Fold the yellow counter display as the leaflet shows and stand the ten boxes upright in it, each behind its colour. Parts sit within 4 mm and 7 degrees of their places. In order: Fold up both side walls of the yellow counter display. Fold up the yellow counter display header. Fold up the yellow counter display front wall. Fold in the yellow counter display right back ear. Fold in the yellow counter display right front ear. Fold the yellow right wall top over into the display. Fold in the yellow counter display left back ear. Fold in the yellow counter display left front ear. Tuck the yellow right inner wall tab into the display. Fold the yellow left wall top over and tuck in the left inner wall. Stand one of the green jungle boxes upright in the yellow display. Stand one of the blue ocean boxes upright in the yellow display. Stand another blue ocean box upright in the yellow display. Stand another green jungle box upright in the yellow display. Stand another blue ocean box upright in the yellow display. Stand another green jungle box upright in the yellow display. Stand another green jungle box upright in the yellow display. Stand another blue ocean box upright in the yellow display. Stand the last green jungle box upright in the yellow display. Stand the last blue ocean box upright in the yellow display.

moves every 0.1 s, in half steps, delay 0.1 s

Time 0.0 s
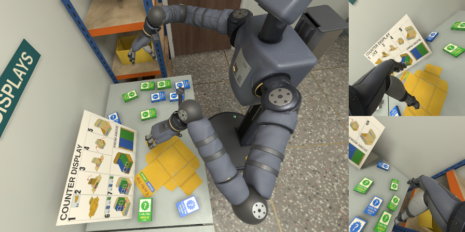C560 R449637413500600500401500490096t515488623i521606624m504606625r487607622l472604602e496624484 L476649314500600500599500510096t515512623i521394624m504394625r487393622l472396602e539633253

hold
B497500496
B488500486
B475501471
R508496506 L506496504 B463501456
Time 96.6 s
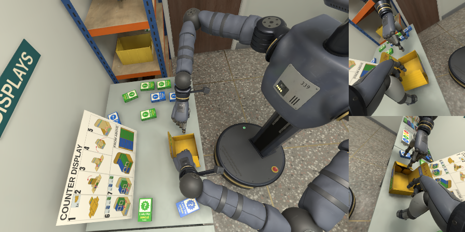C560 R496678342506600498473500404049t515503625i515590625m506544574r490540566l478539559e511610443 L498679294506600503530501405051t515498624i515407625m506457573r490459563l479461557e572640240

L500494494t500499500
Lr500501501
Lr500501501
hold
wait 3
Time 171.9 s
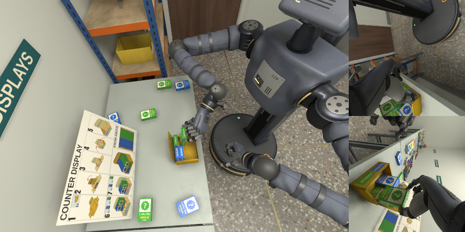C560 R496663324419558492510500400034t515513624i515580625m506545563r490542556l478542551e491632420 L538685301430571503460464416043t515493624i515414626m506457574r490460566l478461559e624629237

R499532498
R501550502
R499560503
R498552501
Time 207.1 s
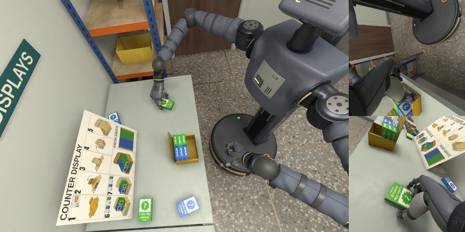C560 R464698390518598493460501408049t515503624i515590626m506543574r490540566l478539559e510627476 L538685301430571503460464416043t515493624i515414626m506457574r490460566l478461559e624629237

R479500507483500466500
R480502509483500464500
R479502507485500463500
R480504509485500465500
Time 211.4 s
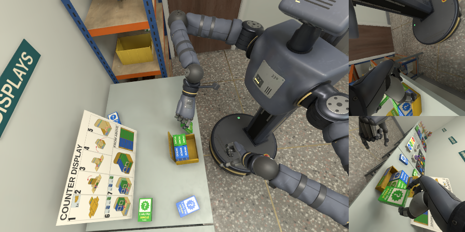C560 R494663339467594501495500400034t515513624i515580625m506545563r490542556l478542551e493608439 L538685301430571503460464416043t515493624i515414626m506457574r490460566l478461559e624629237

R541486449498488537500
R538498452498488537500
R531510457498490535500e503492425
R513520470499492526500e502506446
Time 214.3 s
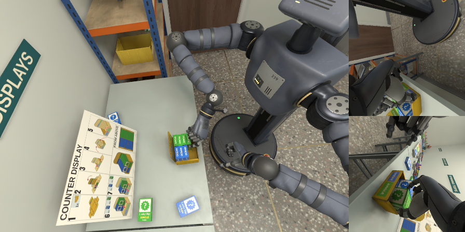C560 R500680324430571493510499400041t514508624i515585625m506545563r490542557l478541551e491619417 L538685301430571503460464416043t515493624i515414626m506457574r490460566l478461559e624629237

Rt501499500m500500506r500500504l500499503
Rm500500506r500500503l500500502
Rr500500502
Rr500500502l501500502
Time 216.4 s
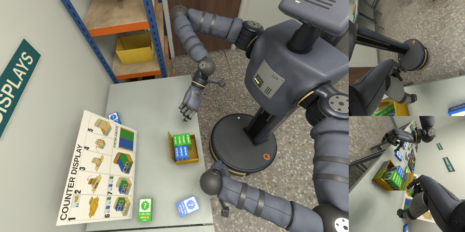C560 R496661348445583496494491401044t515507624i515587625m506544574r490540566l479539559e496608449 L522690282467593514410473465048t515497624i515410626m506457574r490460566l478461559e586630242

L482496479480530490500e452480521
L483496481480530490500
L483496481478530491500
L485496482476530494500
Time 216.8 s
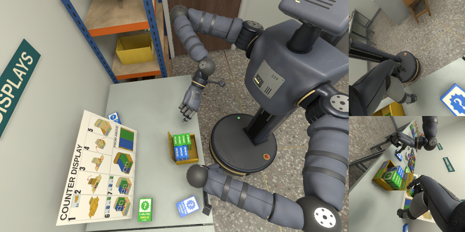C560 R496661348445583496494491401044t515507624i515587625m506544574r490540566l479539559e496608449 L518689277477597507403478489048t515497624i515410626m506457574r490460566l478461559e576626246

L486496484477530495500e470482517
L486496484478530497500e473468518
L486496484476530498500e476464517
L488496485477530500500e475460519
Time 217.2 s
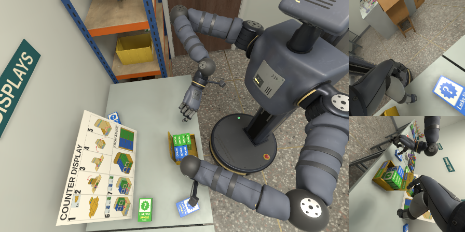C560 R496661348445583496494491401044t515507624i515587625m506544574r490540566l479539559e496608448 L515689273481598495403482515048t515497624i515410626m506457574r490460566l478461559e569622250

L488498485477532500500e481464517
L488496485477530502500
R500498500 L488496485478530504500
L492498484479530505500
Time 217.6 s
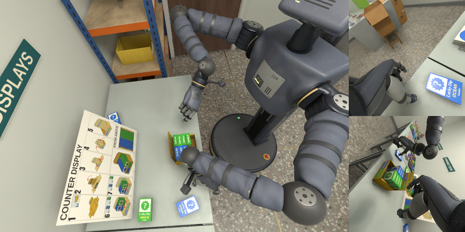C560 R496661348445583496494491401044t515507624i515587625m506544574r490540566l479539559e496608448 L512688269478596483409487539048t515497624i515410626m506457574r490460566l478461559e565615254

L493500486479530505500
L491500486479530507500
L491500486480530509500
L493500486478530510500
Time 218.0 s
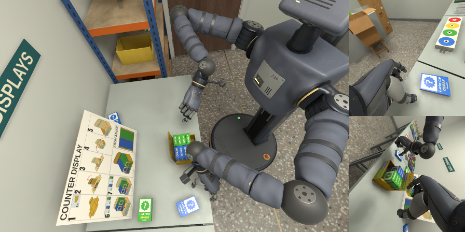C560 R496661348445583496494491401044t515507624i515587625m506544574r490540566l479539559e496608449 L510688265469592474421491560048t515497624i515410626m506457574r490460566l478461559e565614254

L492500484479530512500
L492500484481530513500
L493502486484530514500
L493504486484532514500
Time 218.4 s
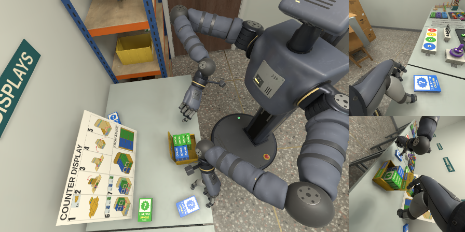C560 R496661348445583496494491401044t515507624i515587625m506544574r490540566l479539559e496608449 L507687262456584469437495577048t515497624i515410626m506457574r490460566l478461559e567612253

L495504485483530517500
L495504485485528516500
L495508487490524514500
L496510489493516509500
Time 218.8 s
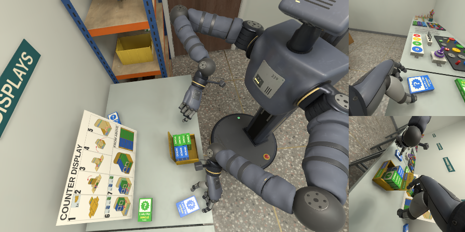C560 R496661348445583496494491401044t515507624i515587625m506544574r490540566l479539559e496608449 L505688259440574471456499590048t515497624i515410626m506457574r490460566l478461559e571613250

L498508494496508506500e508512493
Le505508496
hold
hold
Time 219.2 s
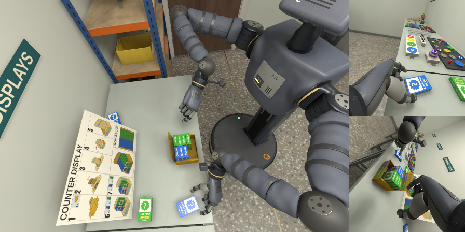C560 R496661348445583496494491401044t515507624i515587625m506544574r490540566l479539559e496608449 L504689257434570474463500593048t515497624i515410626m506457574r490460566l478461559e573614248

hold
hold
L499518498t500497500i500503500
L499536498t500496500
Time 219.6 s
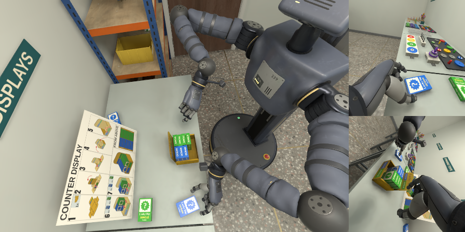C560 R496661348445583496494491401044t515507624i515587625m506544574r490540566l479539559e496608449 L504689257434570474463500593048t515497624i515410626m506457574r490460566l478461559e573614248

L501542497t500497500i500502500
L501536497t500497500i500503500
L502522499t501492500i501508500m500500497r500500498l501500498
L501508502t501500500i500500499m500500501r500500501l501500500
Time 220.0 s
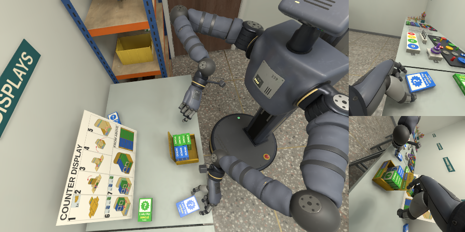C560 R496661348445583496494491401044t515507624i515587625m506544574r490540566l479539559e496608449 L504697257434570474463500593043t515493624i515413626m506457574r490460566l478461559e571619249

Lt500502500i500498500m500500501r500500501
Lt500498500i500504500r500500501
Lt500489500i500513500
Lt500489500i500512500
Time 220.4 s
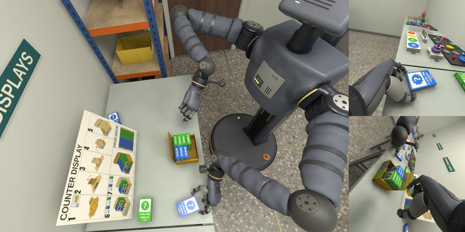C560 R496661348445583496494491401044t515507624i515587625m506544574r490540566l479539559e496608449 L504698257434570474463500593041t515492624i515415625m506457574r490460566l479461559e571619249

Lt499500500i500501500
Lt500496500i500504500m500500499r500500499
Lt501492499i501508499m500500497r500500497l500500497
L500496500501500497500
L501482504501496497500t501490499i501510499m500500497r500500497
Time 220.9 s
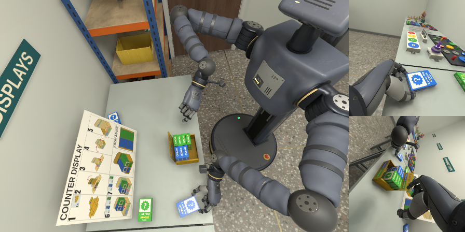C560 R496661348445583496494491401044t515507624i515587625m506544574r490540566l479539559e496608449 L504698257434571474463500593034t515488625i515420626m506457573r490460564l479461558e571619249

L503466509502490495500m500500497r500500497l501500498
L507460514505480490500t500491499m500500497r500500497l501499498
L507460521509472484500m500500497r500500497l501499498
L509466526510468481500m500500497r500500497l500500498
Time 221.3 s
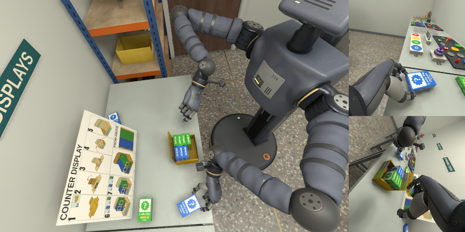C560 R496661348445583496494491401044t515507624i515587625m506544574r490540566l479539559e496608449 L506691259441575470454500589034t515488624i515421625m506456569r490460561l479460555e570616250

L512470528510466481500e467480527
L512474528513466483500m500500497r500499497l500500498e468472528
L512476528514466485500e471476527
L514480527514466486500m500500497l500499498e477474525
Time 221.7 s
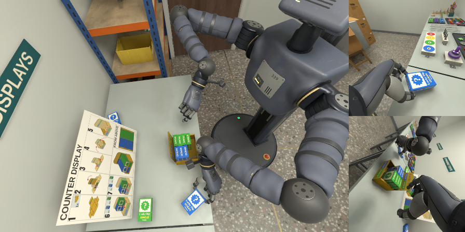C560 R496661348445583496494491401044t515507624i515587625m506544574r490540566l479539559e496608448 L509686264458583465436500577034t515488624i515421625m506456566r491460559l479460553e564611255

L514482527516466486500e480482522
L514484527516466486500m500499498r499499499l500499499e485490516
L514486527517466488500e486488515
L515488524517466490500e490484514
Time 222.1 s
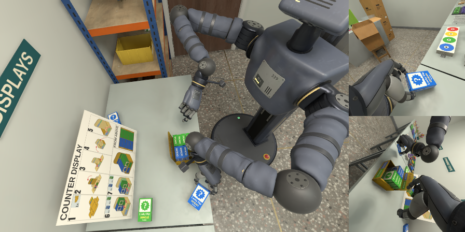C560 R496661348445583496494491401044t515507624i515587625m506544574r490540566l479539559e496608448 L512682270476591466419500558034t515488624i515421625m506456563r490459557l479459551e560608260

L513488525518466491500r500498499e494490508
L512488523520466491500
L514488522521466493500
L514490522520466495500
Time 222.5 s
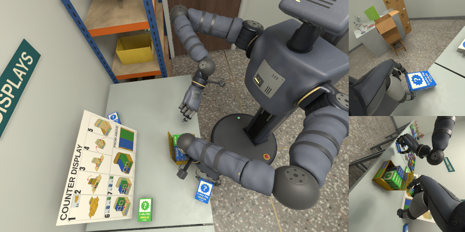C560 R496661348445583496494491401044t515507624i515587625m506544574r490540566l479539559e496608448 L516679276491597476406500533035t515488624i515421625m506455563r490457556l478459551e558606261

L514490522520466495500
L512490523520466495500
L512490521520466497500e514504486
L511490519521466499500e519504483
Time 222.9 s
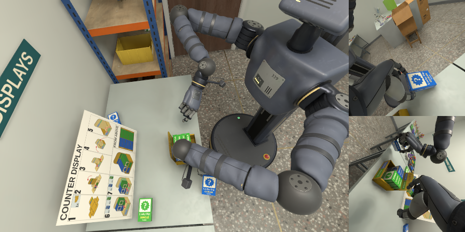C560 R496661348445583496494491401044t515507624i515587625m506544574r490540566l479539559e496608448 L519677282499599489400500508035t515488624i515421625m506455563r490457556l478459551e560608259

L511488519522466501500e522506479
L510490522522466503500e524506479
L510490522520468503500
L508488523521468505500
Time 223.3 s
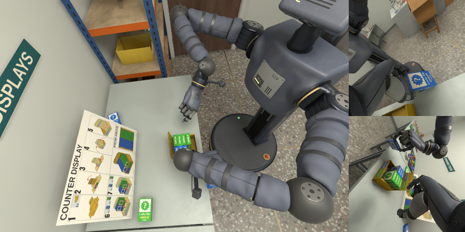C560 R496661348445583496494491401044t515507624i515587625m506544574r490540566l479539559e496608449 L521675287499600504401500483034t515488624i515421625m506455563r490457556l478459551e565609255

L507488521521466505500
L507490521519466506500
L505490521520466508500
L501488521519466510500
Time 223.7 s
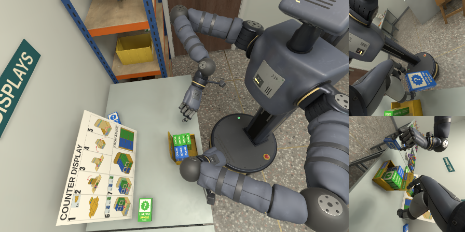C560 R496661348445583496494491401044t515507624i515587625m506544574r490540566l479539559e496608449 L523673292492598517409500459034t515488624i515421625m506455563r490457556l478459551e572611250

L501488521519466510500
L500488519519466510500
L498488518517466513500
L494488519516466515500
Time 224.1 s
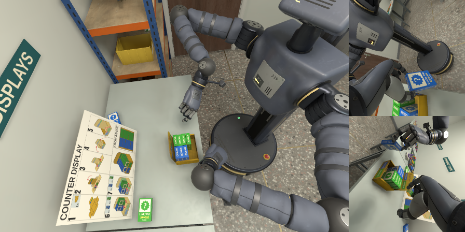C560 R496661348445583496494491401044t515507624i515587625m506544574r490540566l479539559e496608449 L522671296481595526420500440034t515488624i515421625m506455563r490457556l478459551e581614244

L494488519516466515500
L491488516514468516500
L490490514512468517500
L488490515512466517500e547502488
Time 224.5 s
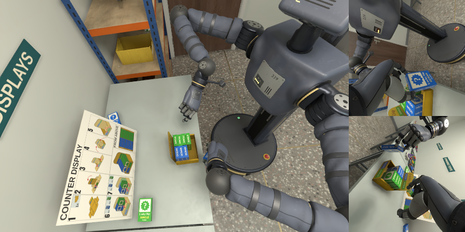C560 R496661348445583496494491401044t515507624i515587625m506544574r490540566l479539559e496608449 L520668300461588529440500420034t515488624i515421625m506455563r490457556l478459551e591616240

L488490515512466517500
L488490515510466517500
L488490515509466518500
L488492515507466521500
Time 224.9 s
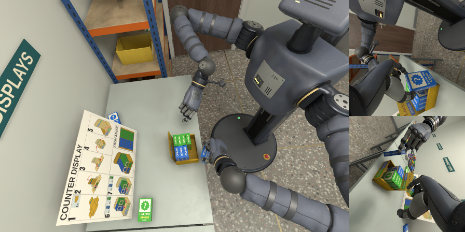C560 R496661348445583496494491401044t515507624i515587625m506544574r490540566l479539559e496608449 L516665303444580523462500408034t515488624i515421625m506455563r490457556l478459551e600617238

L486494515505466521500
L486494515503466520500
L486494514503468520500
L487496511502472518500e509480501
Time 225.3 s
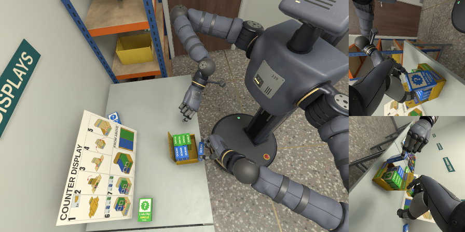C560 R496661348445583496494491401044t515507624i515587625m506544574r490540566l479539559e496608449 L513664306429570510486499401034t515488624i515421625m506455563r490457556l478459551e607618237

L487498511502476516500
L488498508501478515500
L487502507500480511500
L486502507499484509500e485496501
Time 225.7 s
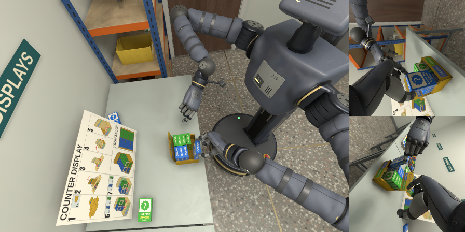C560 R496661348445583496494491401044t515507624i515587625m506544574r490540566l479539559e496608448 L510663307421562498502500400034t515488624i515421625m506455563r490457556l478459551e608613237

L489502506500492506500e491506499
Le494506502
hold
hold
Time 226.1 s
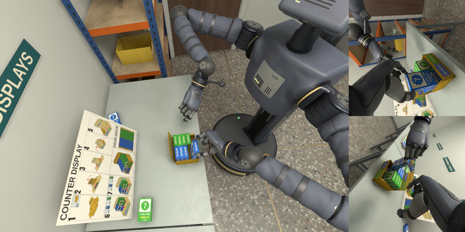C560 R496661348445583496494491401044t515507624i515587625m506544574r490540566l479539559e496608448 L508663308419558493509500400034t515488624i515421625m506455563r490457556l478459551e605613237

L500500500
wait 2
L494502506501498502500
L489506512
L493520511
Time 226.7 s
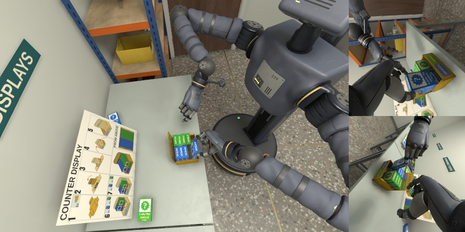C560 R496661348445583496494491401044t515507624i515587625m506544574r490540566l479539559e496608449 L507663309419558492510500400034t515488624i515421625m506455563r490457556l478459551e605614237

L497534503
L500550500
L502558499
L499552498
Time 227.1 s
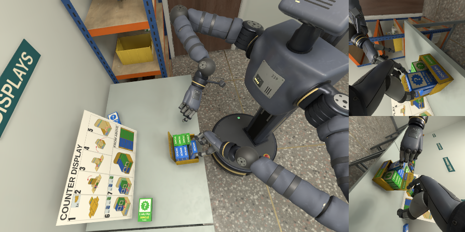C560 R496661348445583496494491401044t515507624i515587625m506544574r490540566l479539559e496608449 L506670310419557492510500401034t515488624i515421625m506455563r490457556l478459551e602620237

L497536497
L493520498
L492510501
L494504500
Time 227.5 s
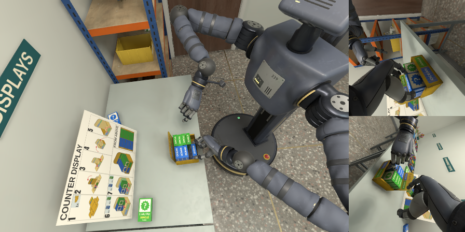C560 R496661348445583496494491401044t515507624i515587625m506544574r490540566l479539559e496608449 L506678310418557492510501401034t515488624i515421625m506455563r490457556l478459551e601626237

L497504499
L500504500
Lt500493500i500507500
Lt500498500i500502500
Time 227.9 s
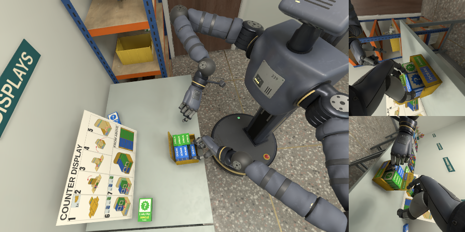C560 R496661348445583496494491401044t515507624i515587625m506544574r490540566l479539559e496608449 L505680310418557492510501401034t515488624i515421625m506455563r490457556l478459551e601627238

Lt500501500i500499500
Lt500502500i500498500
Lt500503500i500497500
Lt500504500i500496500
Lt500504500i500495500m500501505r500502504l500500503
Lt500502500m500502507l500501503
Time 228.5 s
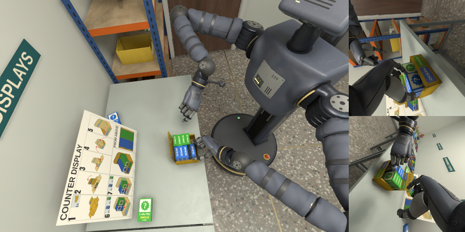C560 R496661348445583496494491401044t515507624i515587625m506544574r490540566l479539559e496608449 L505680310418557492510501401040t515491624i515417626m506455563r490457556l478459551e601627238

Lm500501509r500502507l501502506
Lm500500506r500500504l500501503
Lm500499504r500500504l500500503
Ll500500502
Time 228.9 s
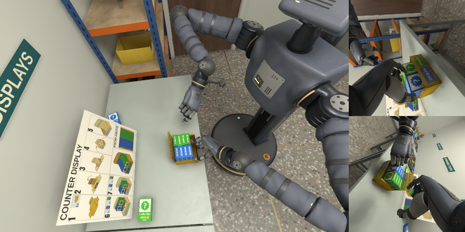C560 R496661348445583496494491401044t515507624i515587625m506544574r490540566l479539559e496608449 L505680310418557492510501401043t515493624i515414626m506457572r490459562l479460556e601627238

Lm500500502r500500502
R498498501499500498500 L502498499t500503500i500496500m500500501r500500502
R483492506501504496500 L506482494501496497500l500500501
R466486512500506494500 L508468487501490496500r500501501
